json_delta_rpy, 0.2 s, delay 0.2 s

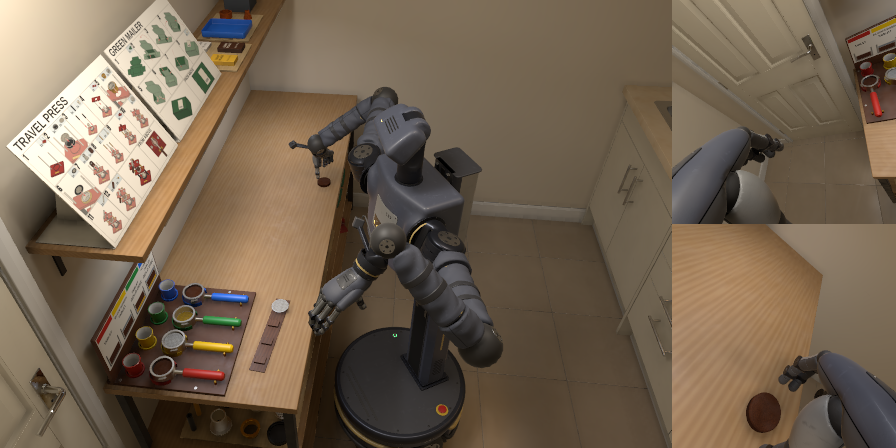R 55 -683 86, 1 1 -100, -56 -83 -1, 68, tips 15 5 125, 24 89 126, 6 88 125, -10 40 66, -21 40 59. L 419 351 484, 0 0 -100, -100 0 0, 96, tips 15 12 123, 21 -106 124, 4 -106 125, -13 -107 122, -28 -104 102. Base. Camera 727 1073 1440, -29 -69 -66, -92 40 -1

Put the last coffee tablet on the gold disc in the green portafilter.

{"right": {"position": {"x": -2.6, "y": -1.1, "z": -5.0}, "rotation": {"roll": 0.0, "pitch": 0.1, "yaw": -0.6}}}
